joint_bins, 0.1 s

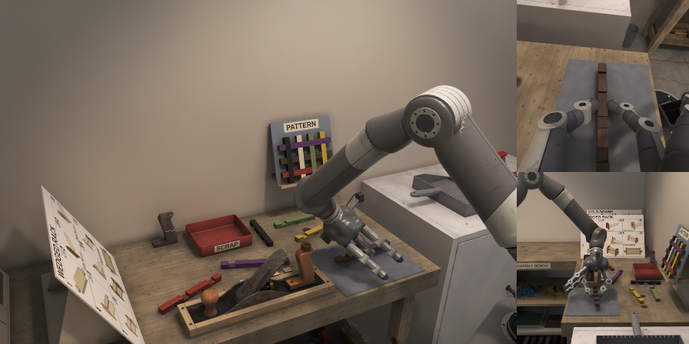R joints -4 38 -4 101 162 -77 66, 549 -162 45, -24 -62 -75, -94 34 3, 12, tips 0 -19 176, 30 126 156, 0 17 178, -30 126 156. Torso joints 718. Base. Camera -20 894 793, 62 -67 -41, -73 -68 1

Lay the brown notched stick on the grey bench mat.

131 130 131 128 128 128 131 1 128 128 128 128 128 128 128 128 128 128 128 128 128 128 128 128
